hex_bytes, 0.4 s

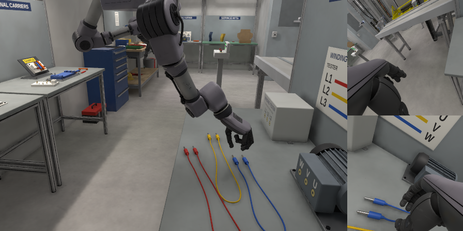R 238 419 817, 3 100 9, 98 -1 -22, 24, tips 15 27 125, 22 67 125, 5 66 126, -11 41 66, -27 38 59. L -128 207 1580, 0 100 0, -73 0 -68, 96, tips 15 12 123, 26 -105 124, 5 -106 125, -16 -106 122, -40 -102 103. Base. Camera 1371, 0 35 94, 100 -1 0

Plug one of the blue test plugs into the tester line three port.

800800800800800800BFA8008008008008008008008008008008008008008008008008008008008008000008008008008008008008008008008008008008008008007727939AD
